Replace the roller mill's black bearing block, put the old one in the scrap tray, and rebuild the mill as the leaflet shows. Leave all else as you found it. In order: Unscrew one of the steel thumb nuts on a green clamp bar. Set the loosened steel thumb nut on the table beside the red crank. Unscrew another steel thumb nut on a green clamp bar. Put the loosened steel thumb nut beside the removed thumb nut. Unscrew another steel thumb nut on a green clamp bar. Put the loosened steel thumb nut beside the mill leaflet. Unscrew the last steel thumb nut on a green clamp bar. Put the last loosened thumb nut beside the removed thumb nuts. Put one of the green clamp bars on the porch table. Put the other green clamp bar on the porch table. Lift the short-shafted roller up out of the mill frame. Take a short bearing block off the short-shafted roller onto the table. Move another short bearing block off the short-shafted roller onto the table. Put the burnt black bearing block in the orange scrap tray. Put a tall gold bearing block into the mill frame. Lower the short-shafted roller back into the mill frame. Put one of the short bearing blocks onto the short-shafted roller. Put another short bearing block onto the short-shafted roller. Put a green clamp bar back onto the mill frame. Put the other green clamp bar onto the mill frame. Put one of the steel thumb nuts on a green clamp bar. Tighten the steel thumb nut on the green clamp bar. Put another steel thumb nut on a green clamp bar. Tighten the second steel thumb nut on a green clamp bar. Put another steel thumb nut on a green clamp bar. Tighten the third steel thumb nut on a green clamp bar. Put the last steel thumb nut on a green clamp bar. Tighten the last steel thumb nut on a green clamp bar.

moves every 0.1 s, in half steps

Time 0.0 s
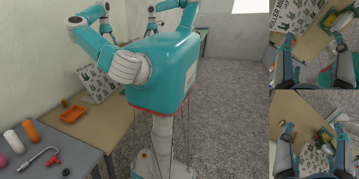C529 R533560555500600500446500416126t500427623i572500623m500572623r428500623e601499531 L456552488500600500554501584126t500573623i573500623m500427623r427500623e438519421

R501498498 L501498498
R501492498e499490496 L503492499
R503478499e497470491 L503478499e503474499
R503464499e494450487 L503462499e503456497
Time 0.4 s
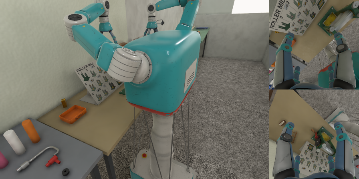C529 R533557555500600500446500416126t500427623i572500623m500572623r428500623e601496530 L456549488500600499554501584126t500573623i573500623m500427623r427500623e439517421

R503456499e494442487 L501454498e503450497
R501458498e493444489 L500460500e503454499
R500472500e493458489 L500472500e501468498
Re493478489
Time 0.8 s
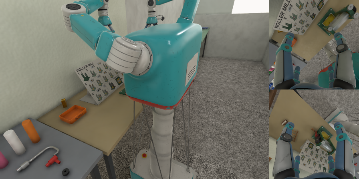C529 R533550555500600500446501416126t500427623i572500623m500572623r428500623e599484527 L456542488500600500554501584126t500573623i573500623m500427623r427500623e439508420

hold
hold
hold
hold
B498500500
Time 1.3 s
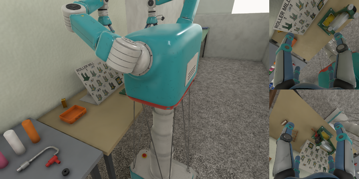C529 R533550556500600500446500416126t500427623i572500623m500572623r428500623e599484526 L456542488500600499554501584126t500573623i573500623m500427623r427500623e439508420

B488500500
B473500500
B462500500
B460500500
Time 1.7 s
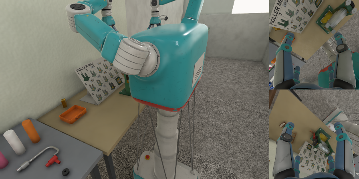C529 R539550552501600500446500416126t500427623i572500623m500572623r428500623e608484521 L462543484500600499554501584126t500573623i573500623m500427623r427500623e448508415

B468500500
B482500500
B494500502
B498500508
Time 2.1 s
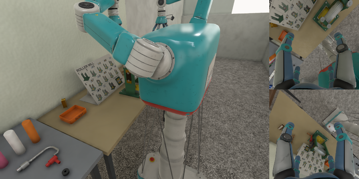C529 R549550546500600500446500416126t500427623i572500623m500572623r428500623e615484516 L472542478500600499554501584126t500573623i573500623m500427623r427500623e455508410

B499500516
B501500524
R503498497 B502501530
R496500501 B502502538
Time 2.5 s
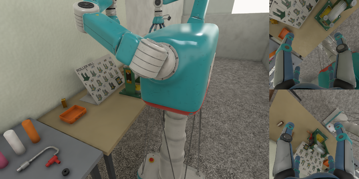C529 R542550545500600500451500413126t500427623i572500623m500572623r428500623e609484520 L469542473500600500549501587126t500573623i573500623m500427623r427500623e455508405

L496502499 B502502544
B502503549
R501498498 B502505553
B502506558
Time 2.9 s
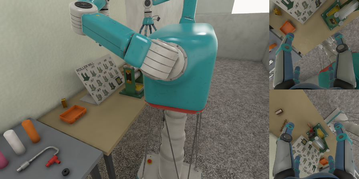C529 R522550544500600500464500407126t500427623i572500623m500572623r428500623e592484529 L460542462500600499536501593126t500573623i573500623m500427623r427500623e457508392

B502507562
L500498500 B503509567
B503511570
B503513571
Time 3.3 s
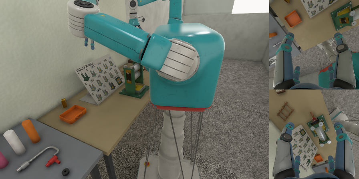C529 R495550538500600500483500401126t500427623i572500623m500572623r428500623e567484537 L451542445500600499516501599126t500573623i573500623m500427623r427500623e462508376

L501500498 B503515575
B504517578
R501498498 B505519580
B506521581
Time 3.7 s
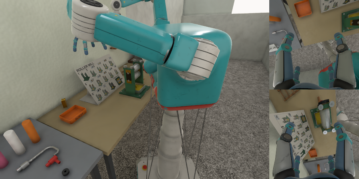C529 R467550523500600500507500400126t500427623i572500623m500572623r428500623e537484539 L446542422500600499493501600126t500573623i573500623m500427623r427500623e472508358

B507523580
R500500500 B507525576
B507528569
B506530566
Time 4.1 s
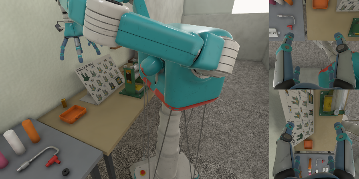C529 R437550498500600500534500406126t500427623i572500623m500572623r428500623e500484533 L444542396500600500466501594126t500573623i573500623m500427623r427500623e487508341

B505533562
B505535559
B505538558
B504540553
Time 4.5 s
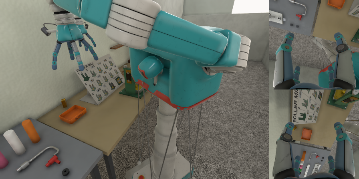C529 R417550472500600500555500416126t500427623i572500623m500572623r428500623e470484519 L448542373500600500445501584126t500573623i573500623m500427623r427500623e502508330

B503542549
B502544543
B502547537
B502549532
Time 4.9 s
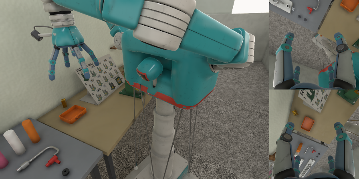C529 R407550449500600500568500427126t500427623i572500623m500572623r428500623e449484504 L454542358500600500432500573126t500573623i573500623m500427623r427500623e516508324

R502500501 B501550528
B500551522
B499553514
B498555508
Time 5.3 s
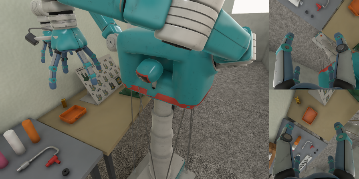C529 R401550430500600500577500437126t500427623i572500623m500572623r428500623e437484492 L460542346500600500422500563126t500573623i573500623m500427623r427500623e525508321

B498555508
B497556509
B497557497
B494557494
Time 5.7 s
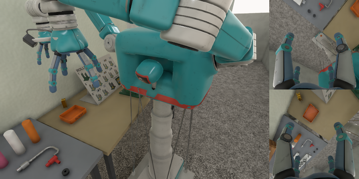C529 R399550424500600501580501440126t500427623i572500623m500572623r428500623e433484488 L461542342501600500420500560126t500573623i573500623m500427623r427500623e527508320

R502498507 B486557495
B475554514
R507496504 B466552525
B458551525
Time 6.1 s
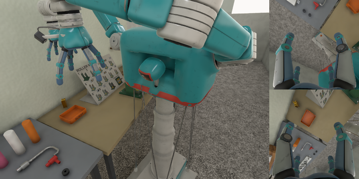C529 R406550437500600500576500435126t500427623i572500623m500572623r428500623e443484499 L463542352501600500424501564126t500573623i573500623m500427623r427500623e528508326

B450550525
B443549525
R504496506 B437548525
B432547525
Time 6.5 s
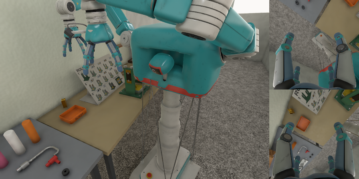C529 R420550454500600500576500435126t500427623i572500623m500572623r428500623e457484515 L477542369501600500424501564126t500573623i573500623m500427623r427500623e542508343

B428545525
B424544525
B424543525
B426541525
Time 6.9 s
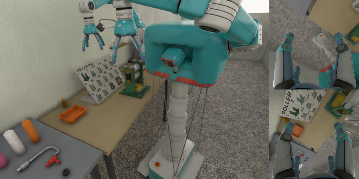C529 R439550477500600500576500435126t500427623i572500623m500572623r428500623e476484538 L496542391500600500424501564126t500573623i573500623m500427623r427500623e560508365

B427540525
B431539524
B436538524
B443537524
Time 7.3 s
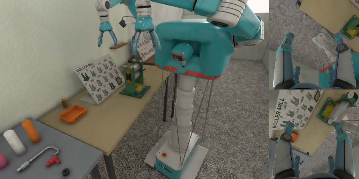C529 R456550497500600500576500435126t500427623i572500623m500572623r428500623e493484558 L513542412500600500424501564126t500573623i573500623m500427623r427500623e578508386

B450537524
B458536524
B467536524
B477535524
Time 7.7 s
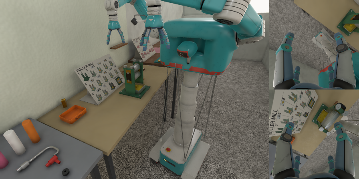C529 R466550509500600500576500435126t500427623i572500623m500572623r428500623e503484570 L523542424500600500424501564126t500573623i573500623m500427623r427500623e588508397

hold
L497500497 B493535520
B496535501
R501500504 L499500504 B497536482
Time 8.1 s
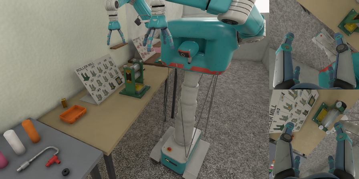C529 R466550504500600501579501438126t500427623i572500623m500572623r428500623e501484568 L526542421501600500421500562126t500573623i573500623m500427623r427500623e592508398

R503498511 B498536466
B499535453
R501498503 L500498500 B499534445
B499533437
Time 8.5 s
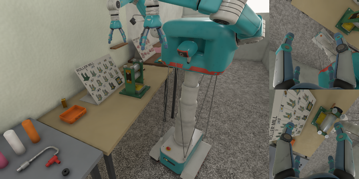C529 R468550517500600500572500431126t500427623i572500623m500572623r428500623e509484576 L520542428500600500428500569126t500573623i573500623m500427623r427500623e583508399

B500531432
B501528431
L500500500 B502526425
R498500499 B503525414
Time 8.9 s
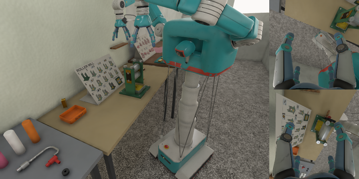C529 R474550538500600500559501419126t500427623i572500623m500572623r428500623e525484589 L509542442500600500441500581126t500573623i573500623m500427623r427500623e566508401

B503524409
R503498503 L503496503 B504520410
B505517410
B506515403
